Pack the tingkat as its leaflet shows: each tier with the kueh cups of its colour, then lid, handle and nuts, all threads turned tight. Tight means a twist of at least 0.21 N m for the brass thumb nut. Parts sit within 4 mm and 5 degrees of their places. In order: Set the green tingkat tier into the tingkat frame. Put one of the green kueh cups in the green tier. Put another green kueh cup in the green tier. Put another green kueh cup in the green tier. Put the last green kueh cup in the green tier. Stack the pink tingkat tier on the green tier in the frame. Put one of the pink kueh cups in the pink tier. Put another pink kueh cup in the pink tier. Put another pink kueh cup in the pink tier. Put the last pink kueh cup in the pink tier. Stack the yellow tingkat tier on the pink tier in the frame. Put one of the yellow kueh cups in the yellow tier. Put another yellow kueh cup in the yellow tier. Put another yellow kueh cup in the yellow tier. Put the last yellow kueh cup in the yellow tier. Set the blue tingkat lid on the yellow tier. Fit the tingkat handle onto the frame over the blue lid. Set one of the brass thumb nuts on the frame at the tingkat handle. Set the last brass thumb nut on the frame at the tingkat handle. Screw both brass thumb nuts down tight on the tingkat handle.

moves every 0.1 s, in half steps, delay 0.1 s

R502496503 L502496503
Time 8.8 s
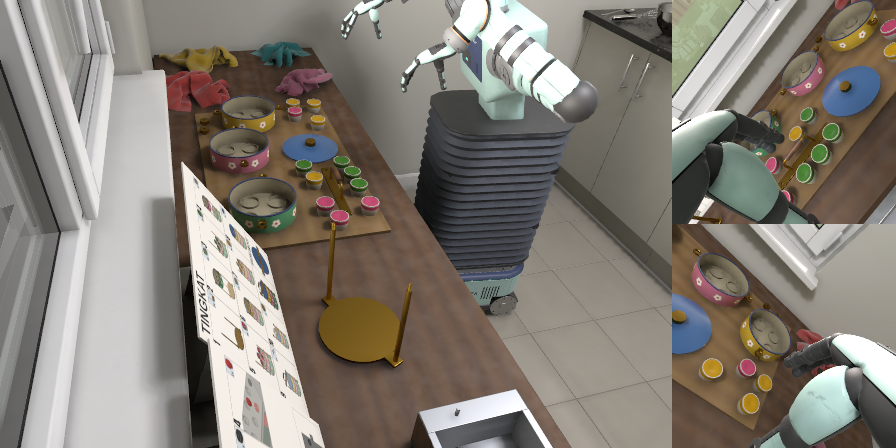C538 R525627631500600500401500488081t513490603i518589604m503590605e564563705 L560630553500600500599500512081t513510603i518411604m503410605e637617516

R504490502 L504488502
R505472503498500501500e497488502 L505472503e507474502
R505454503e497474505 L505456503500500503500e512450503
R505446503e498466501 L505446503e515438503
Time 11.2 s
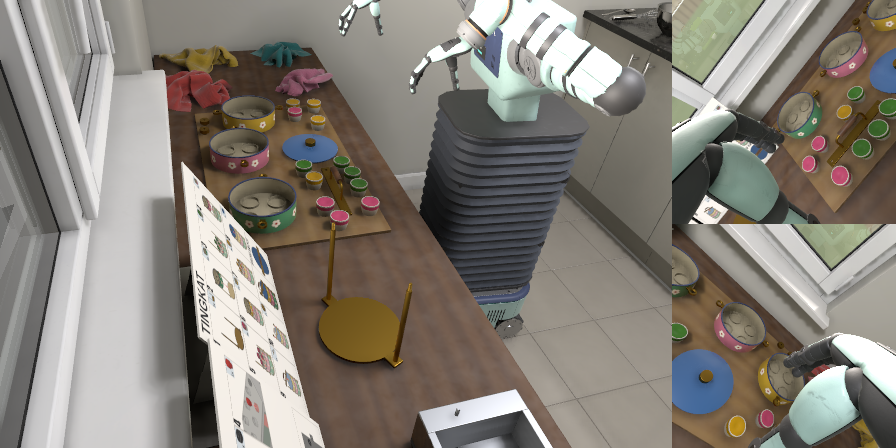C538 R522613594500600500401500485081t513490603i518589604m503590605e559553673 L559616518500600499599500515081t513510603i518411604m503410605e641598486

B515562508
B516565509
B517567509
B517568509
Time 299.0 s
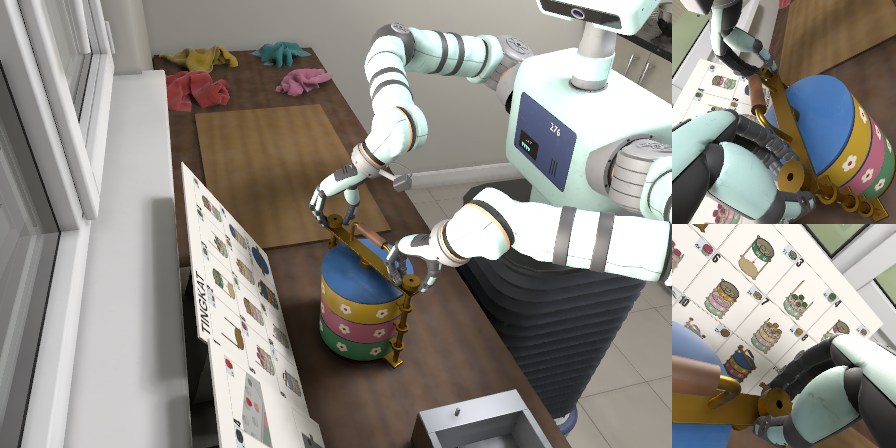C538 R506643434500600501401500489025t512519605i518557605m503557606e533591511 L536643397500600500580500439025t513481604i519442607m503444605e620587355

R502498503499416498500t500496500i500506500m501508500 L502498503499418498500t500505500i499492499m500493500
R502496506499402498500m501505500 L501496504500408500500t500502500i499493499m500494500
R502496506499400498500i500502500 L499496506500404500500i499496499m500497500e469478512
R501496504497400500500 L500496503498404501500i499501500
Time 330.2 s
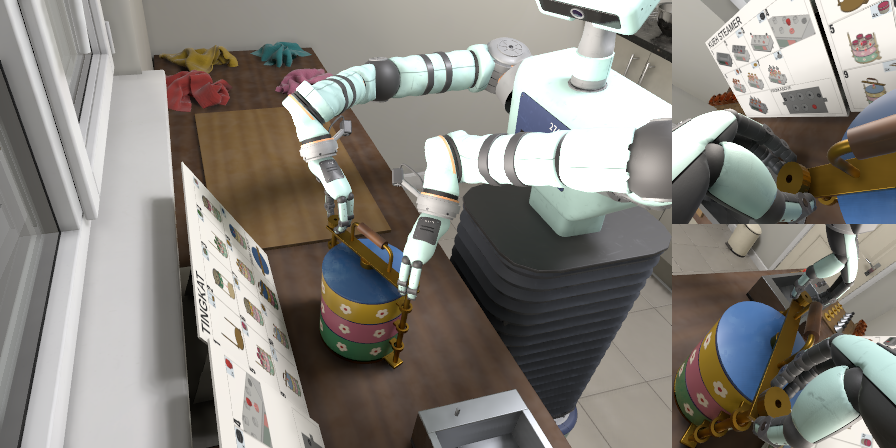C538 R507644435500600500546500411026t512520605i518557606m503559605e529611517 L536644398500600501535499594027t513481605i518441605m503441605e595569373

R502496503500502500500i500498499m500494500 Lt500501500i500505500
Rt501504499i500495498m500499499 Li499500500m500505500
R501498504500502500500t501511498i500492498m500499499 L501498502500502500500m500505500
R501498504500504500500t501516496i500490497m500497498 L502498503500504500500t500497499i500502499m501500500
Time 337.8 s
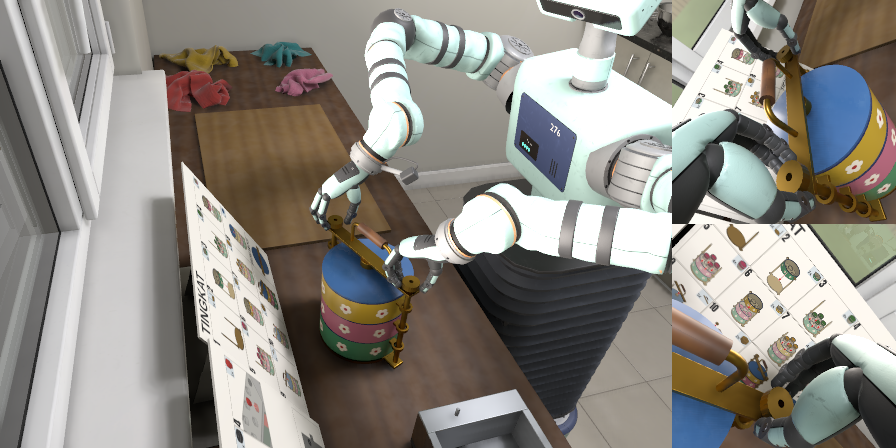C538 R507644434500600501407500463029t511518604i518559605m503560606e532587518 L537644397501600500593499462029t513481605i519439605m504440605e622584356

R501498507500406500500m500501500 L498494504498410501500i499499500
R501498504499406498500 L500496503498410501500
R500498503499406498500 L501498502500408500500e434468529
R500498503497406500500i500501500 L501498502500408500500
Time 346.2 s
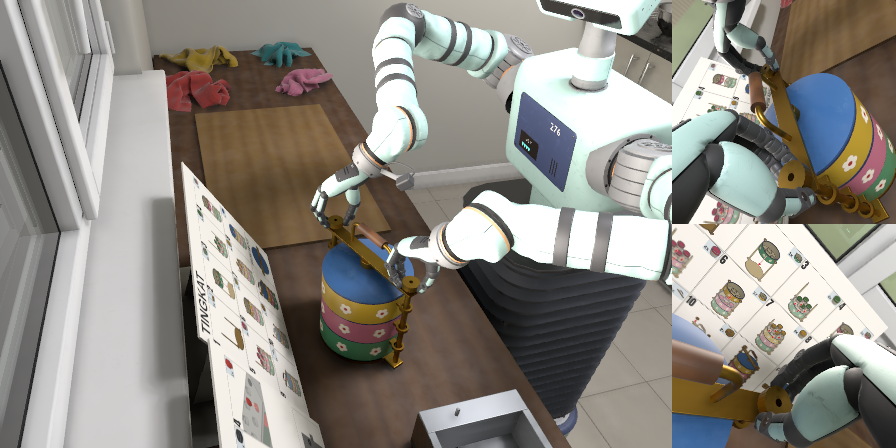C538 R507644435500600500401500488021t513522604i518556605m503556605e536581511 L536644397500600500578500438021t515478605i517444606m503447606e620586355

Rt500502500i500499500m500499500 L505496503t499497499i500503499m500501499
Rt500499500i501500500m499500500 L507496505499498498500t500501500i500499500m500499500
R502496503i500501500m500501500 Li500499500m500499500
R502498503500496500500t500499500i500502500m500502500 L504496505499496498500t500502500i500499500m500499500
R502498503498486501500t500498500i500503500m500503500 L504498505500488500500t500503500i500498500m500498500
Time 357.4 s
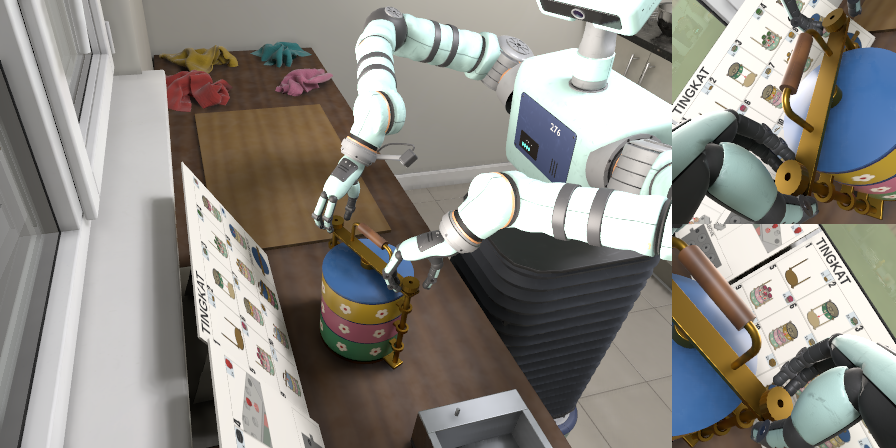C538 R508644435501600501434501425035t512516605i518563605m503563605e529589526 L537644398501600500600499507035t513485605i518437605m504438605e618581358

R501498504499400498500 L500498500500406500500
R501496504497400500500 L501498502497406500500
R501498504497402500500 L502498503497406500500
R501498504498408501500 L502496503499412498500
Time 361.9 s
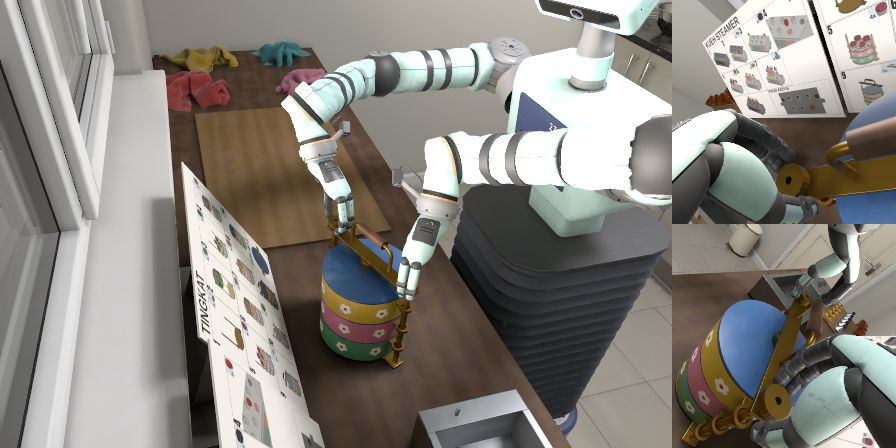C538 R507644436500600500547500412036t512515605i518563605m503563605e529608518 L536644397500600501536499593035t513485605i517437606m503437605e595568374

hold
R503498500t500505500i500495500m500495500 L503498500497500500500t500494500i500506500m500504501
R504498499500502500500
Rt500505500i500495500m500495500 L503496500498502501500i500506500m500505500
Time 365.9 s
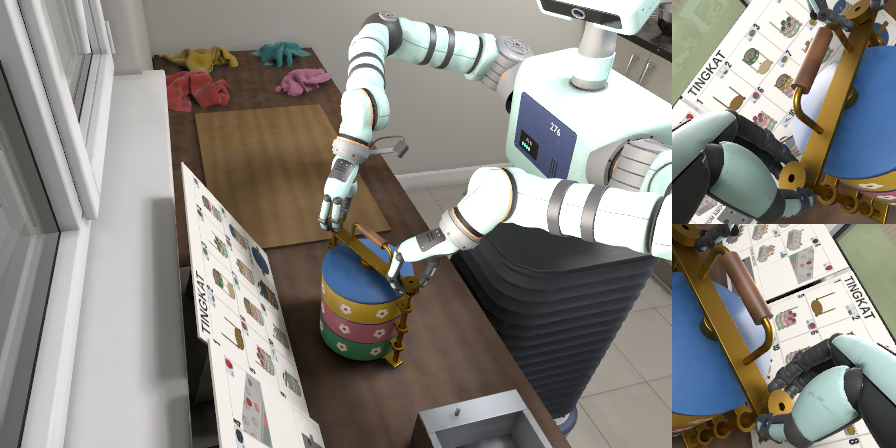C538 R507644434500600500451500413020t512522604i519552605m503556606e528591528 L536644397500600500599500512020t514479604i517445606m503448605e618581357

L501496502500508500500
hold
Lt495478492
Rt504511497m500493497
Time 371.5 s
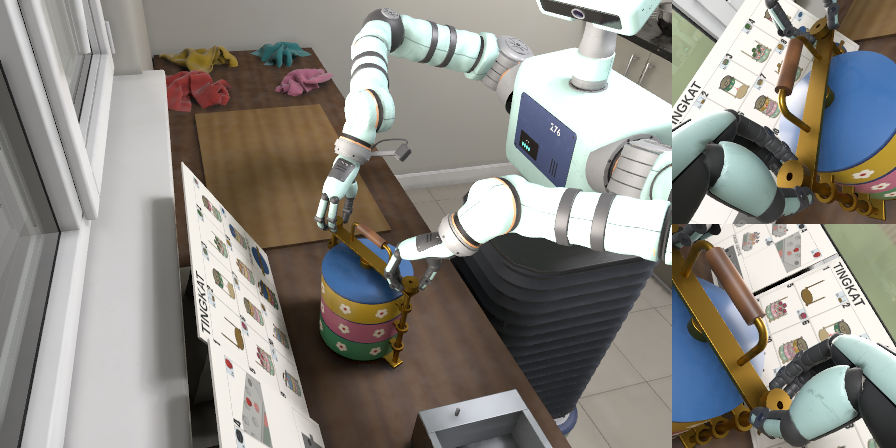C538 R507644435500600500442499419024t519522604i518556605m504560606e529589528 L536644398501600500599499487020t514477604i518444606m504445605e620582357

Rt496496500i500505500
Ri500501500
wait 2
Lt500477492
hold
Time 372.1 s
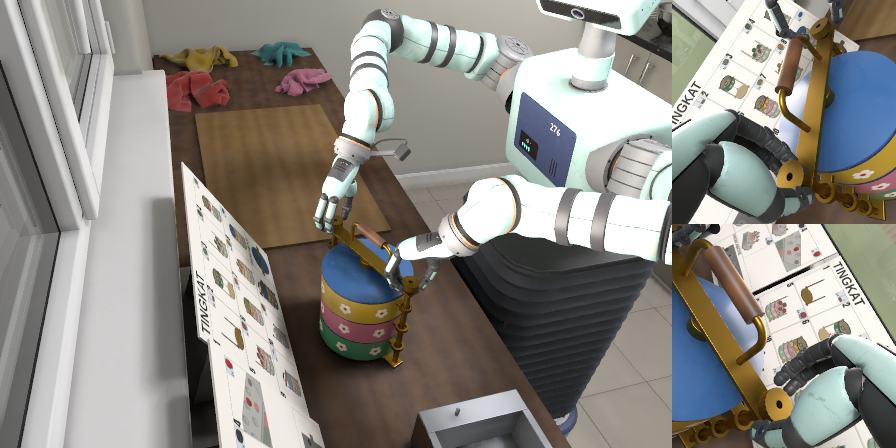C538 R507644435500600500442500419036t513515604i517564605m504563606e529589528 L536644398501600500599499487020t514477604i518444606m504445605e621582357

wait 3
R504498502
hold
R502496503
hold
hold
R501496504 L501496504501500502500t499483495i499512496m500506498
R499496506502498499500 L500494503t500494499i500504499m500502500
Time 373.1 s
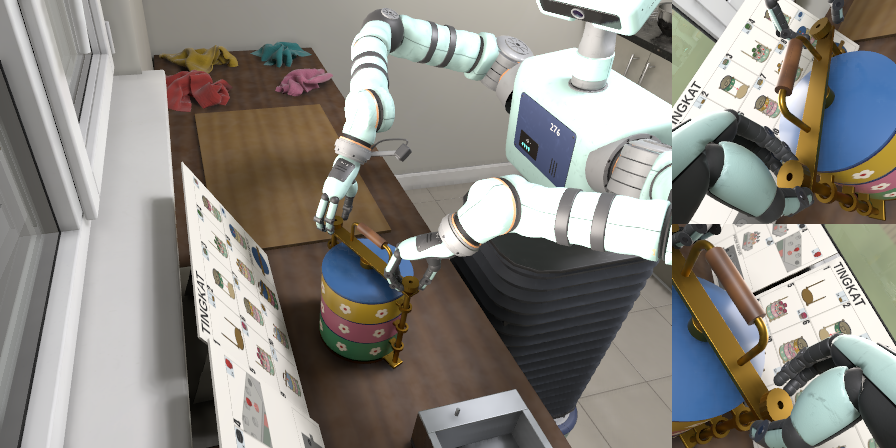C538 R507644435500600500442500419036t513515604i517564605m504563606e529589527 L536644398501600500599499487020t514477604i518444606m504445605e621582357

R499498506 Lt501500500i500499500m500499500
R501498504500498500500 L502496503500496500500t500501500i500498500m500499500
R502496503498488501500 L502496503500480500500t500501500i500498500m500498500
R502496503498474501500 L502496503498468501500t500502500i500498500m500497500
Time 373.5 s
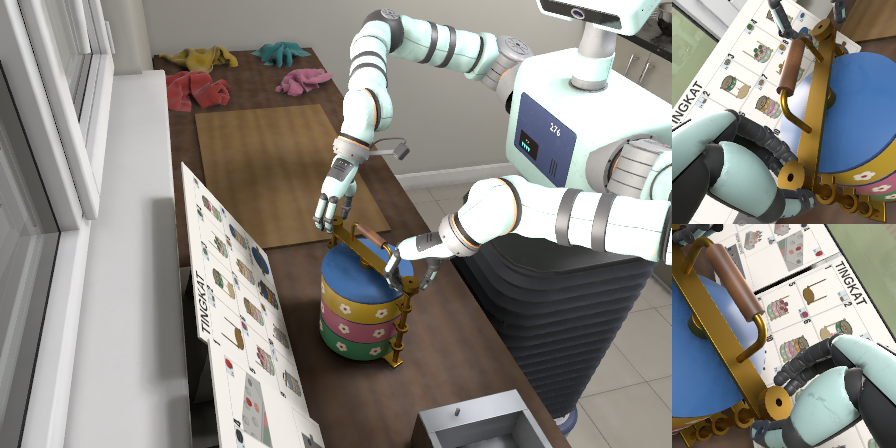C538 R507644435500600501443501418036t513515604i517564605m504563606e529589528 L536644398500600500599500488024t514480605i518442606m503444606e621582357

R501498504500460500500 L501496504498478501500t500505500i500495500m500495500
R501498504500446500500 L500496503500492500500i500495500m500495500
R501498502500440500500 Lt499503500i500497500
R501498502500444500500
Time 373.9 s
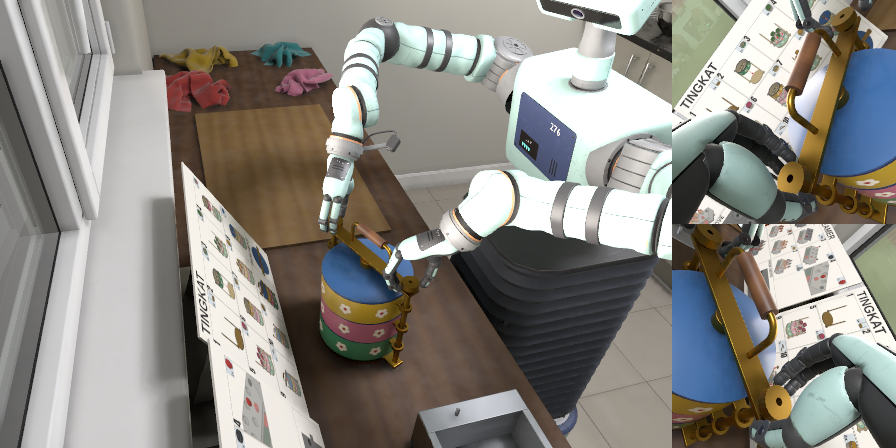C538 R507644435500600500469500405036t513515604i517564605m504563606e527596530 L536644398500600500600500504032t514483605i518438606m503439606e619581357

R502496503500464500500
hold
hold
hold
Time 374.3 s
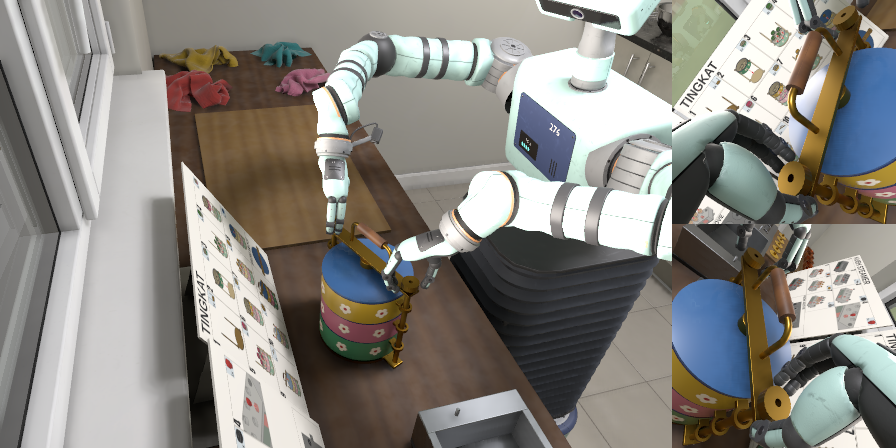C538 R507644435500600501496501400036t513515604i517564605m504563606e527602529 L536644398500600500600500504034t513484605i518437606m503437606e619581357

R501498502t499502500i500497500m500497500 Lt500495500i500504500m500504500
R501498502497502500500t499505500i500495500m500494500 L502498503500502500500t500493500i500506500m500506500
R501498502 Lt500493500i500506500m500506500
Rt500504500i500495500m500494500 Lt500494499i500507499m500506499
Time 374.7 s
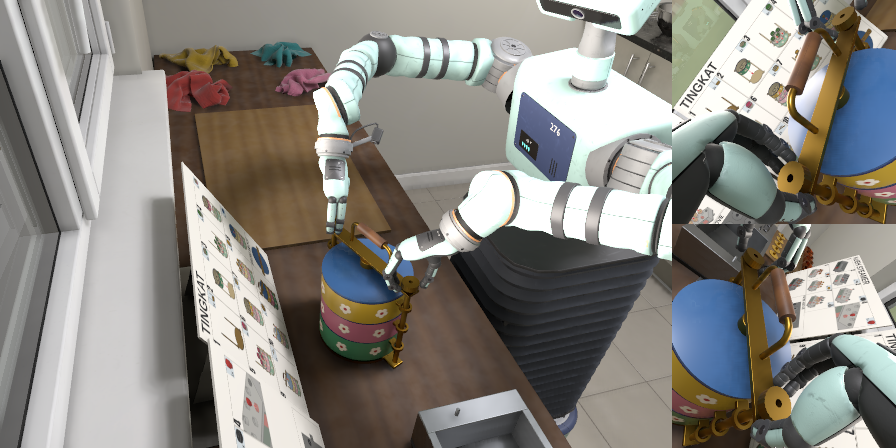C538 R507644435500600500495500400031t513517604i517561605m504561606e527602529 L536644398500600500600500503028t513481605i518440606m503441606e619581357

R502498503500502500500t500504500i500495500m500494500 Lt500499499i500507499m500506499
Rt500499500i500495500m500494500 Lt500495499i499504499m500502499
Rm500499499 Lt501485496i499509497m500504498
R502496503t501509498i500495498m500496498 Lt502476492i499514495m501507497
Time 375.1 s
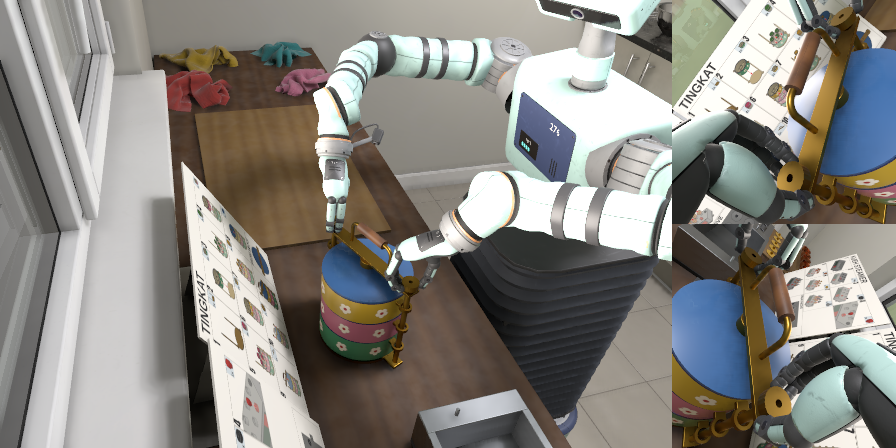C538 R507644435500600500494500400024t512520604i517556606m503555606e527602529 L536644398500600500600500503022t513479605i518444606m503445606e619581357

R502496503500502500500t502519495i500489496m500493497 Lt502473490i499516494m501508497
Rt503525492i500485494m500490496
Rt501517495i500490497m500493497 Lt502475491
R502496503500502500500
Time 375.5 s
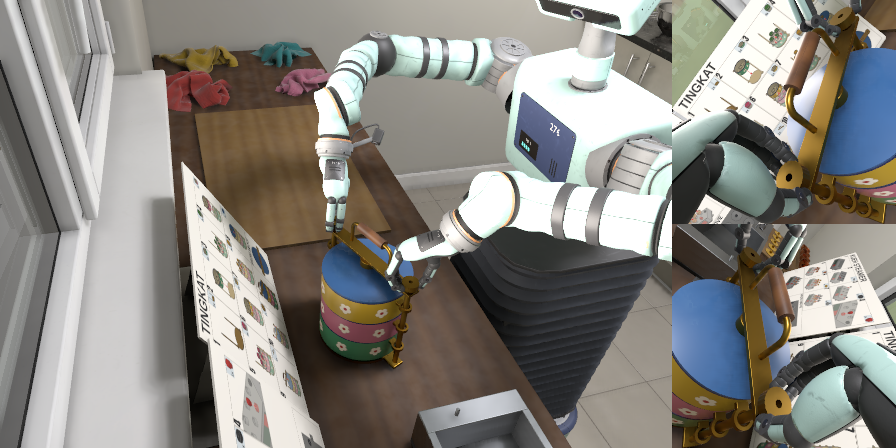C538 R507644435500600500493500400020t513522604i518554605m503554605e527602529 L536644398500600500600500503020t513477604i518444605m503445605e619581357

R502496503500508500500
R502496503498512501500t501516496
R502496503498516501500
R501496502500520500500
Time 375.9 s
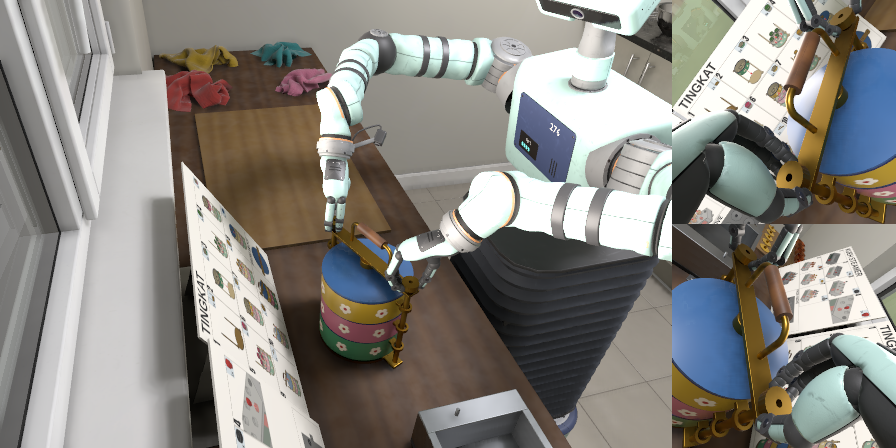C538 R507644435500600499488499401020t512522604i519554605m503555605e527601530 L536644398500600500600500503020t513477604i518444605m504445605e619581357

R501496502500522500500
R502496503500520500500e503480498
R501496504500512500500t505519494i498489496m501493497
Rt506521493i498488496m501491497
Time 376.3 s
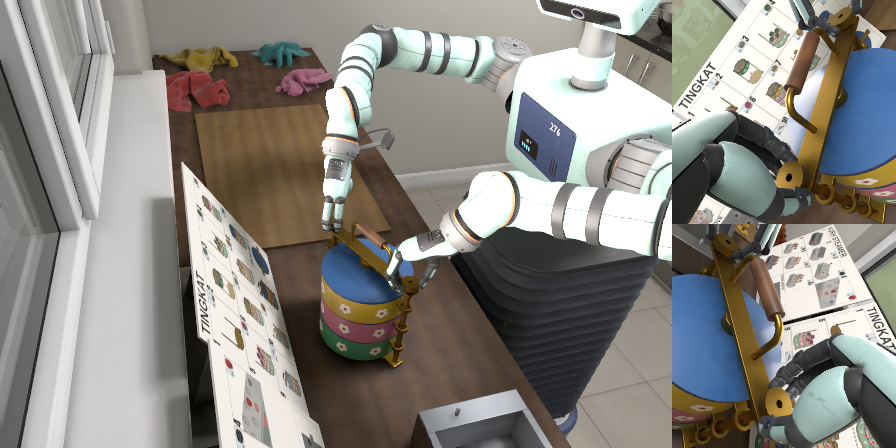C538 R507644435500600500473500404020t510522604i519554605m503555605e527597530 L536644398500600500600500503020t513477604i518444605m504445605e619581357

Rt507523492i498486495
hold
Rm501490496
R500496503500506500500
R500496503500512500500
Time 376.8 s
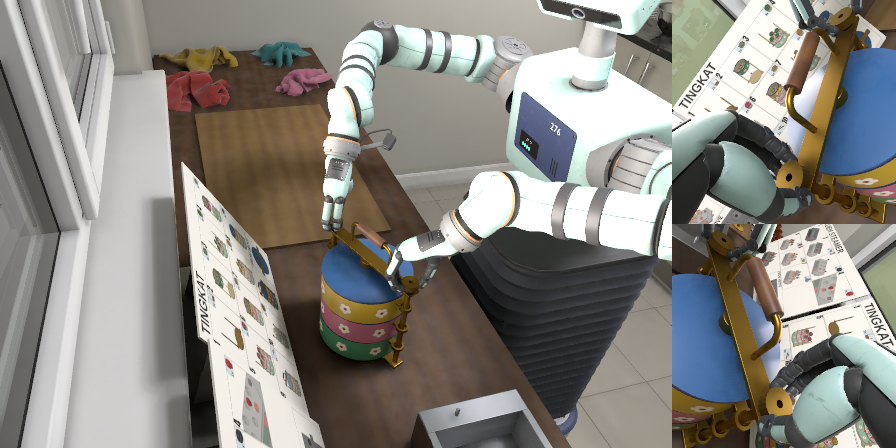C538 R507644435500600500472500404020t510522604i518554605m503555605e527596530 L536644398500600500600500503020t513477604i518444605m504445605e619581357

R500496503500514500500
R500496503500514500500
Rt508523492
hold
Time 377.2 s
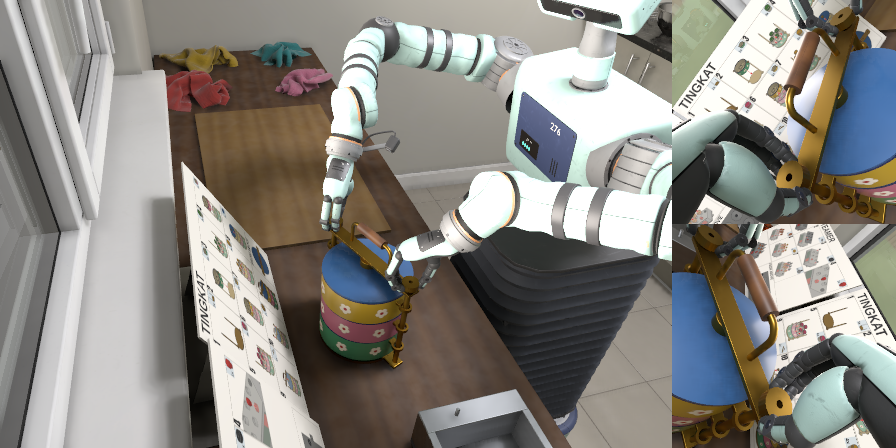C538 R507644435500600500463500407020t510522604i518554605m504555605e528594530 L536644398500600500600500503020t513477604i518444605m504445605e619581357

hold
R500496503500508500500
R500496503500514500500t509524491
R500496503501514502500
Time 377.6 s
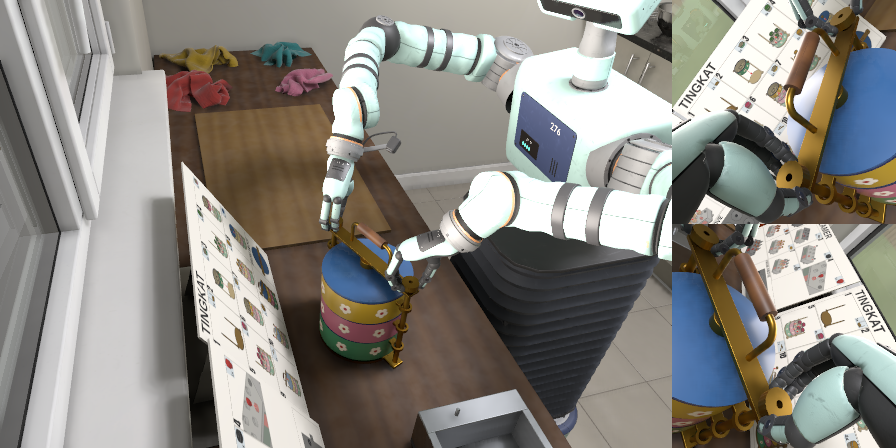C538 R507644435501600499461500408020t510522604i518554605m504555605e528593529 L536644398500600500600500503020t513477604i518444605m504445605e619581357

R500496503501514502500
R501496504498510501500
Rt510524491
hold
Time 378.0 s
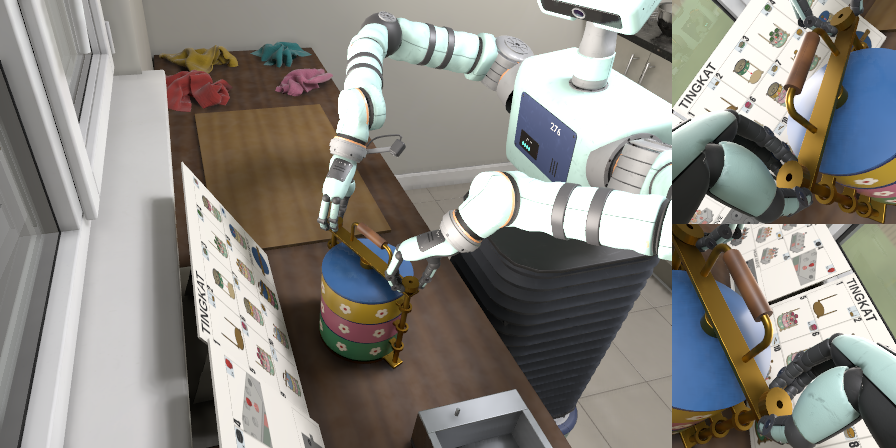C538 R507644435500600499453499412020t510522604i518554605m504555605e528591529 L536644398500600500600500503020t513477604i518444605m504445605e619581357

R500496503
hold
R500496503500506500500
R500496503500510500500
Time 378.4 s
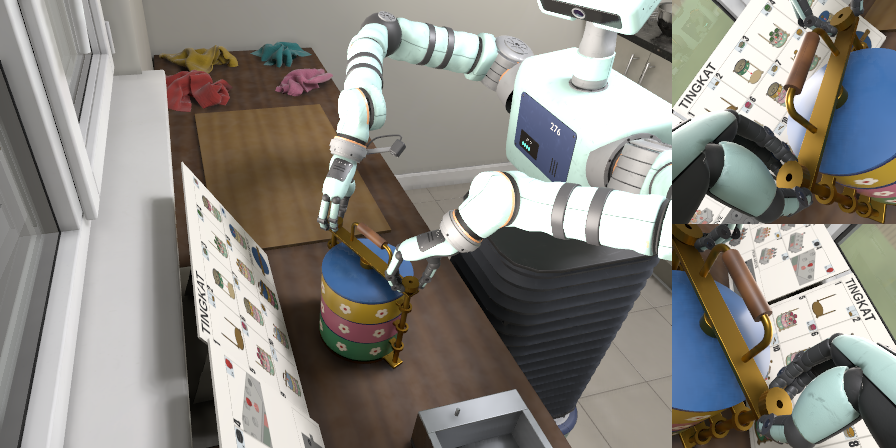C538 R507644435500600499453499412020t511522604i518554605m504555605e528591529 L536644398500600500600500503020t513477604i518444605m504445605e619581357

R500496503500510500500t510524491
R500496503500510500500
hold
hold
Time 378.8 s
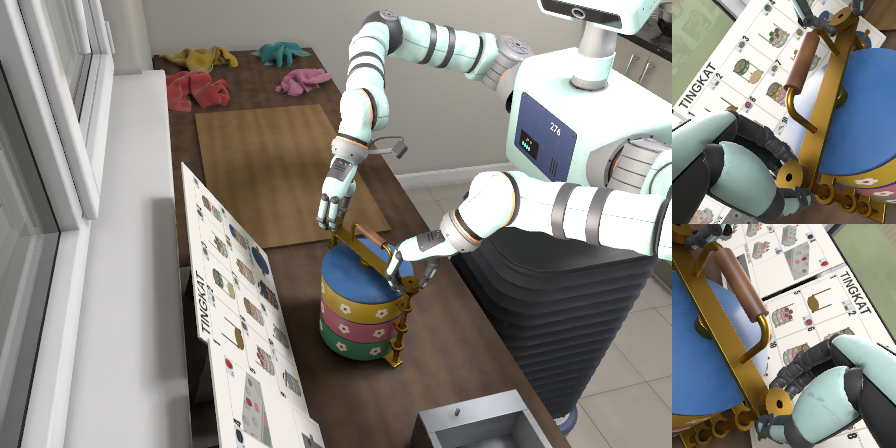C538 R507644435500600499447499415020t511522604i518554605m504555605e529590528 L536644398500600500600500503020t513477604i518444605m504445605e619581357

Rt508518494i499489496m500493497
Rt503506499i500496499m500497499
Rt500499500i500501500m500501500
Rt500499500i500502500
Rt501499500i499502500m500502500
R502498503t501498500i499502500m500503500
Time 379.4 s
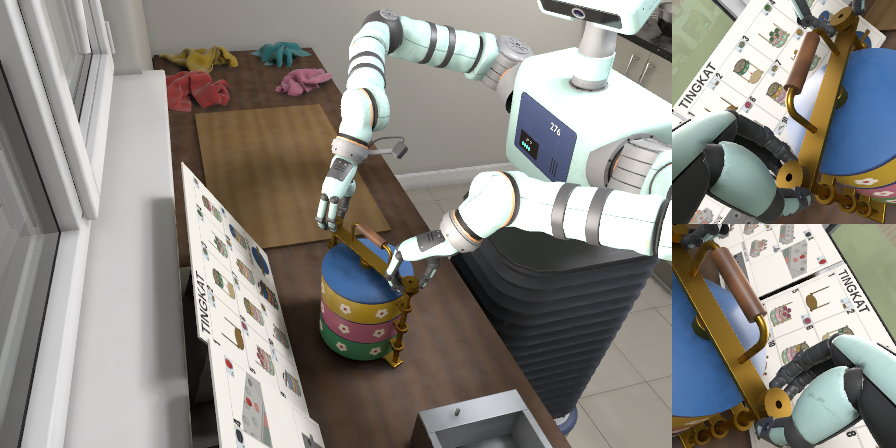C538 R506644435500600499447499415024t510519604i518556605m504556606e529590528 L536644398500600500600500503020t513477604i518444605m504445605e619581357

Rt501495500i500505500m500506500
Rt501495500i500507500m500506500
Rt501498500i500505500
hold
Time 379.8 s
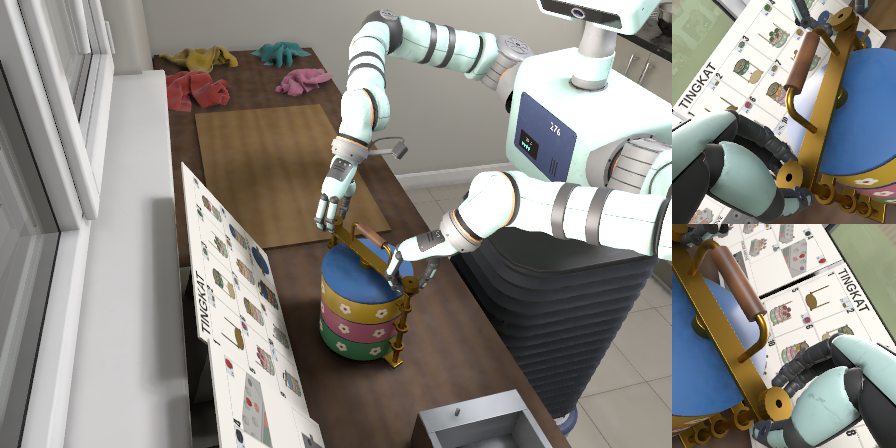C538 R506644435500600499446499416033t511516604i518561605m504561606e529590528 L536644398500600500600500503020t513477605i518444605m504445605e619581357

hold
Rt501500500
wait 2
R502496503503500500500t500505500i500496500m500494499
R501496504 L501496502500502500500
R501496504500502500500i500496500m500495500 Lt502476491i499515495m500508497
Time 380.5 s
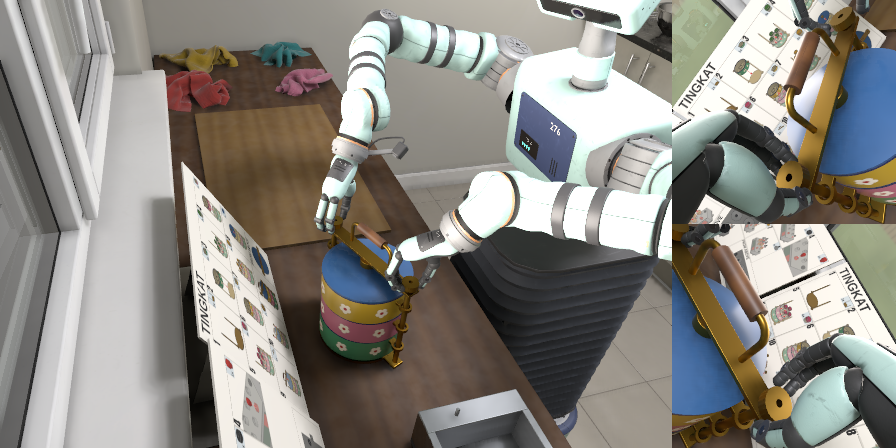C538 R507644435500600500446500416031t513517604i518561605m504560605e529590528 L536644398500600500600500503020t513477605i518444605m504445605e619581357

Rt500504500i500496500m500496500
Ri500496500m500496500 L501496502500502500500
Rt500503500i500496500m500498500
Rt500504499i500498499 L501496502498506501500
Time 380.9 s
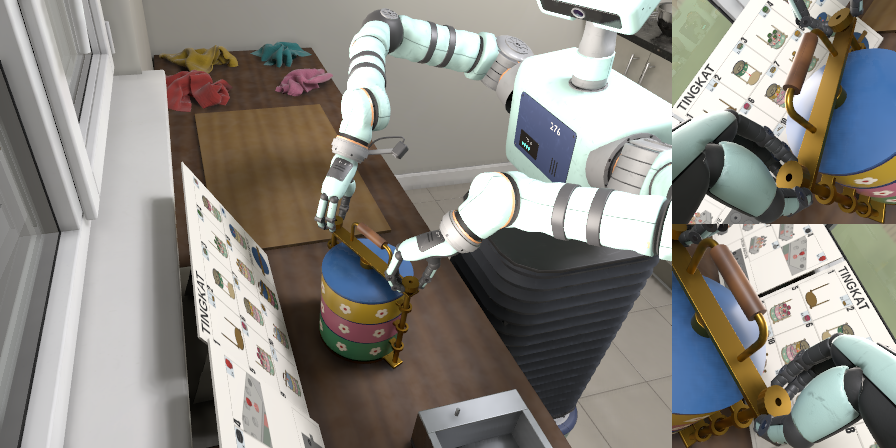C538 R506644435500600500446500416024t513521604i518558605m504556605e529590528 L536644398500600501600500501020t513477604i518444605m503445605e619581357

Rt501513497i500493498m500496499 L501496502498510501500
Rt502521493i499488496m500493497 L501494502500512500500
Rt502521493i499487496 L501494502500510500500
Rt503522493i499485496m500491497 L501496502500506500500t500477491m501507497
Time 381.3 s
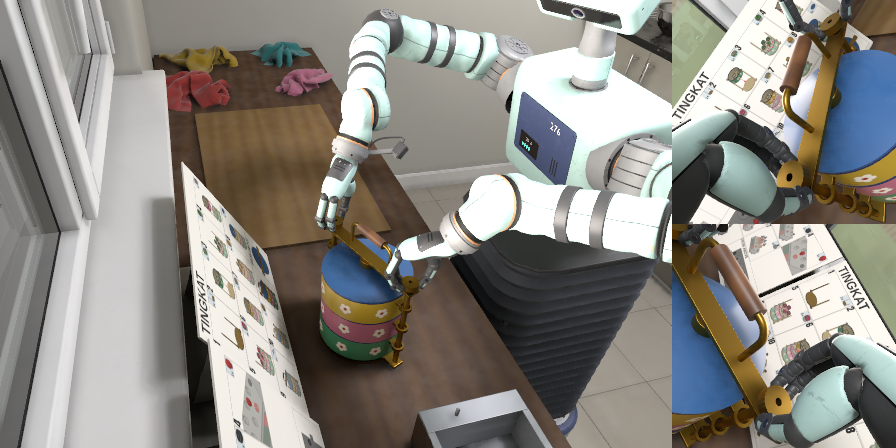C538 R507644435500600500446500416021t512523604i518556605m503556605e529590528 L536644398500600500600500494020t514477604i518444605m503445605e620582357

Rm500492497
hold
hold
L501496504500506500500
L501494504498512501500t499475490i500517494
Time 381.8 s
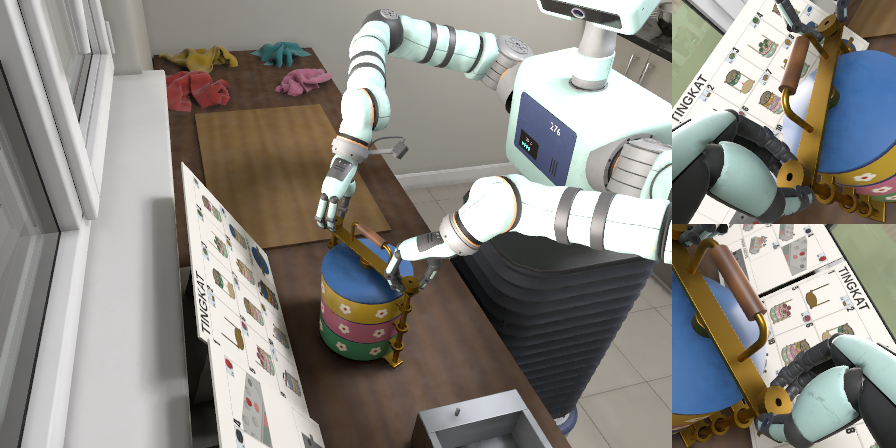C538 R507644435500600500446500416021t512522604i517556605m503555605e529590528 L536644398500600500600500493019t515477604i518444605m503446605e620582357

L502494503500514500500
L501496504500514500500
L501494504
L501494504500504500500
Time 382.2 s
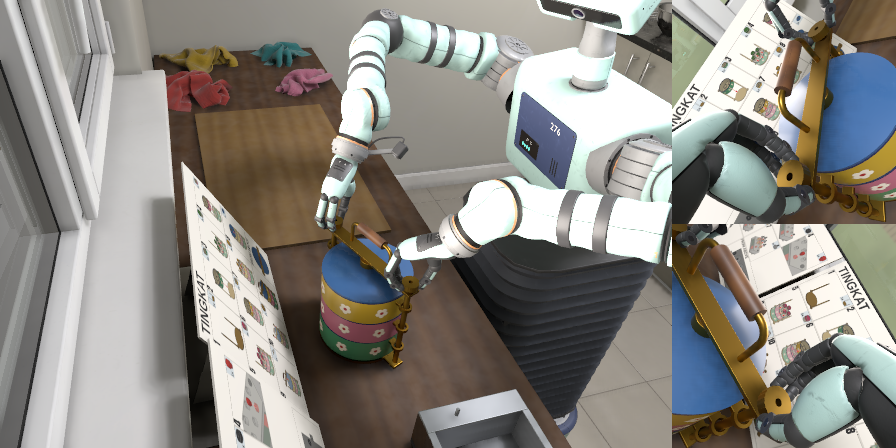C538 R506644435500600500446500416021t512522604i517556605m503555605e529590528 L536644398500600500599500484019t515477604i519444605m503446605e621582356

hold
Lt497475490m501507497
hold
L501496504500506500500t497473489i498518494m501508497
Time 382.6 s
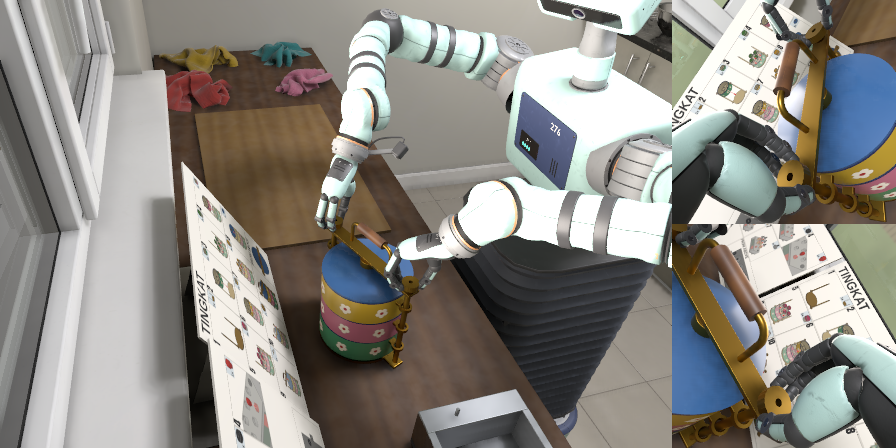C538 R507644435500600500446500416021t512522604i517556605m503555605e529590528 L536644398500600500598500482019t516477604i520444605m503446605e621582356

L501496504500512500500
L501494504498516501500
L501494504498514501500t496473489
L501496504500510500500
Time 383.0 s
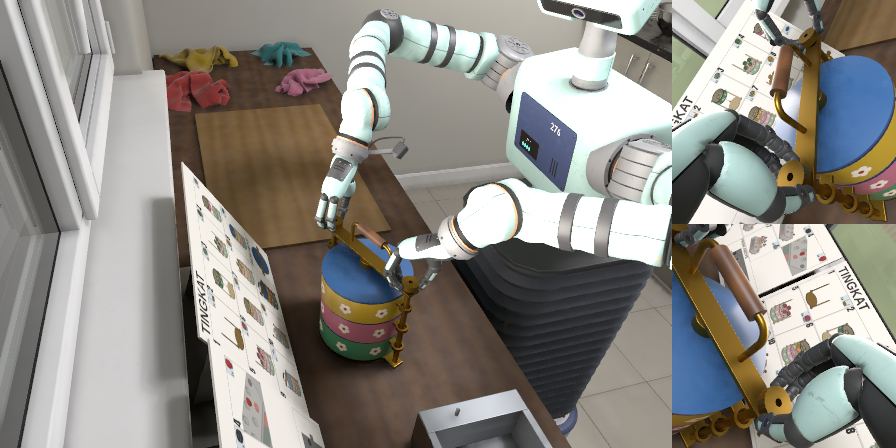C538 R507644435500600500446500416021t512522604i517556605m503555605e529590528 L536644398499600500597500475019t516477604i520445605m503446605e621583356

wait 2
Lt497479493i498513496m501506498
Lt498493498i499505499m500502499
Lt500501500i500499500m500499500
Li501499500
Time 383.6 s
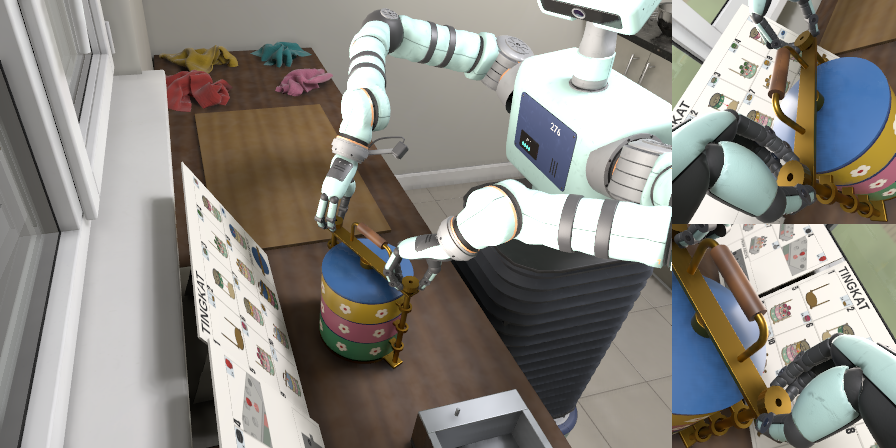C538 R507644435500600500446500416021t512522604i517556605m503555605e529590528 L536644398500600500596500472020t517477605i519444606m503446605e621583356

L502496503t499501500i501498500m500498500
Lt499501500i500498500m500498500
Lt499505500i500495500m500494500
Lt497507500i499495500m500494500
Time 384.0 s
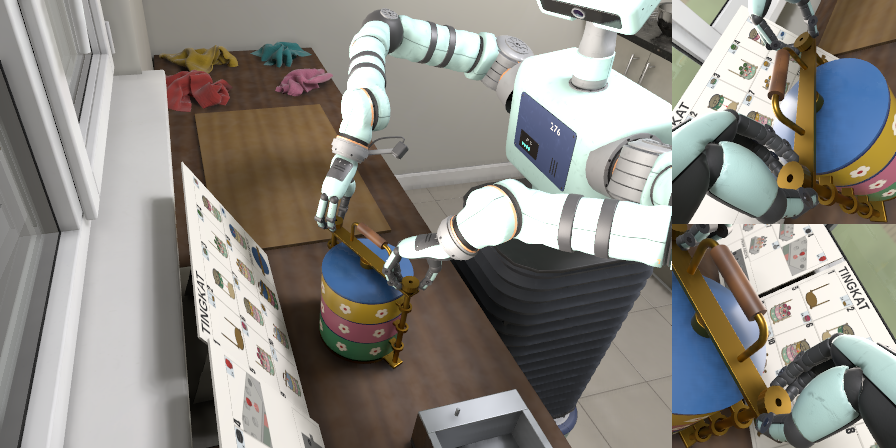C538 R507644435500600500446500416021t512522604i517556605m503555605e529590528 L536644398500600500596500472025t516480605i520442606m503443605e622583356

Lt497504500i499496500
Li498498500
hold
hold
hold
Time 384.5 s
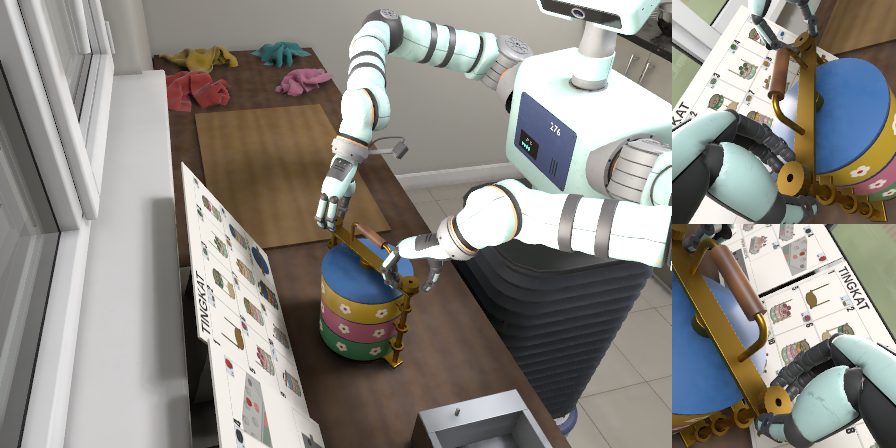C538 R507644435500600500446500416021t512522604i517556605m503555605e529590528 L536644398500600500596500472035t513485605i518437606m503437605e622583356

Rt503517495i500489497m501495499 Lt499502500i500498500m501498500
R501496502500502500500t501506499i500496499m500498500 Lt499506500i500493500m501493500
Rt500499500i500501500m500501500
R502496503500500500500t500499500
Rt500499500i500502500m500502500
R502494503t500498500i500502500m500502500 L502494503
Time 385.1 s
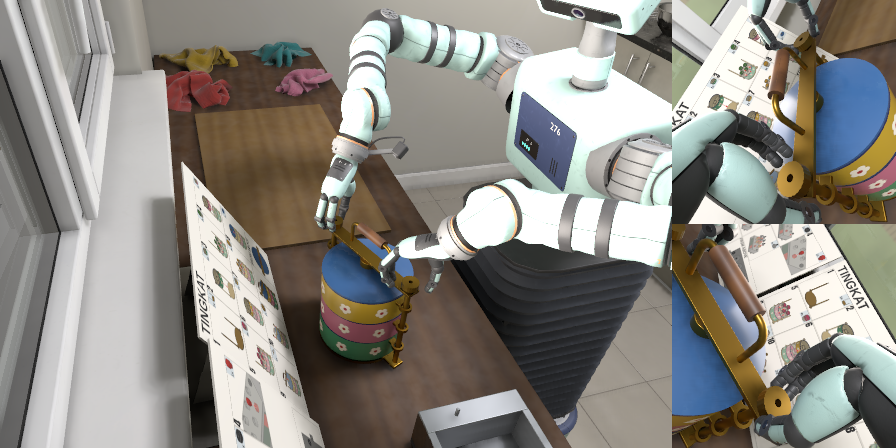C538 R507644435500600500445500416025t512520605i518558606m503557605e529589528 L536644398500600500596500472047t512490605i518430606m504431605e622583356

R502478503t500495500i500506500m500505500 L502478503
R502460503t501490500i500510500m500511500 L502460503
R502446503t501490500i500510500m500511500 L502444503
R502434506 L503434500
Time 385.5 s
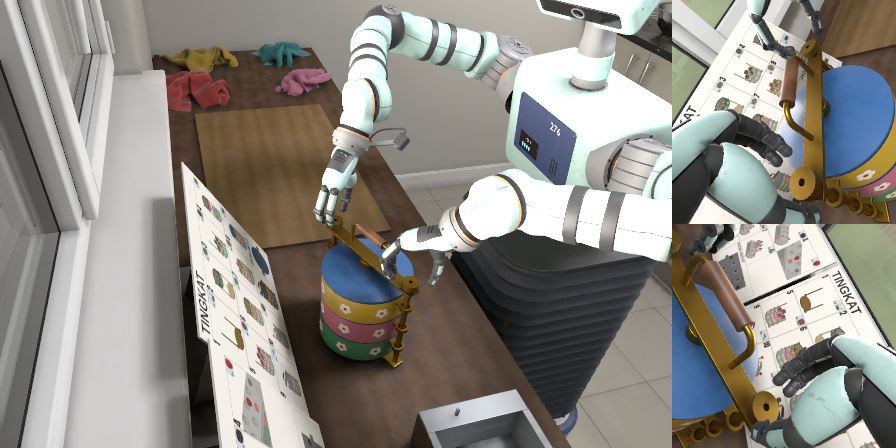C538 R507638435500600500445500416039t512514605i518565606m503565606e529587528 L536639398500600500596500472048t512491605i518430606m504430605e623582356

R504430522t500497500 L514430489
R508434542e510462535 L527432473
R513450571 L547448450e562504497
R516466594 L562466433499500498500
